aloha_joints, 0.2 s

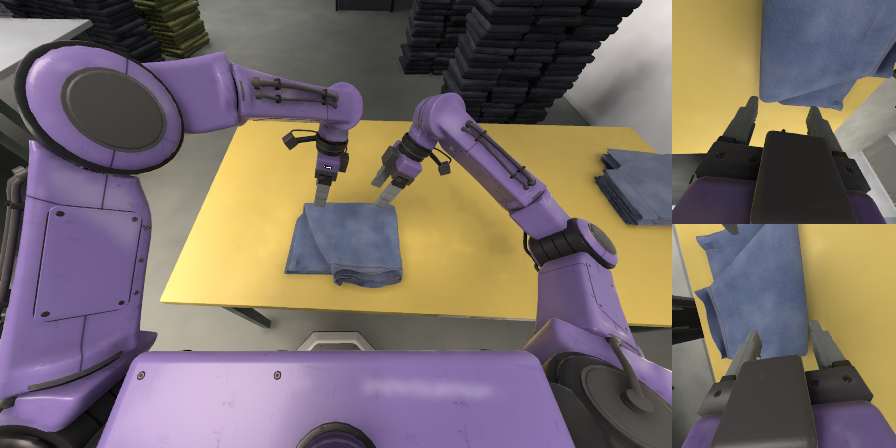R joints 67 41 124 96 -43 -117 5, 498 -114 895, -15 42 -89, 98 -1 -17, 70. L joints 131 -6 37 76 -1 -93 -20, 500 38 895, -16 21 -96, -99 1 17, 70. Torso joints 641. Base. Head 0 58. Camera 118 0 1342, 53 0 -85, 0 -100 0
[2.288, -0.107, 0.652, 1.321, -0.023, -1.626, -0.343, 0.75, 1.170, 0.713, 2.157, 1.674, -0.749, -2.049, 0.081, 0.75, 0.641, 0.000, 0.000, 0.000, -0.002, 1.010]

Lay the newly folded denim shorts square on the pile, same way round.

[2.282, -0.109, 0.650, 1.321, -0.030, -1.617, -0.346, 0.78, 1.164, 0.713, 2.158, 1.674, -0.757, -2.045, 0.075, 0.78, 0.641, 0.000, 0.000, 0.000, -0.002, 1.010]
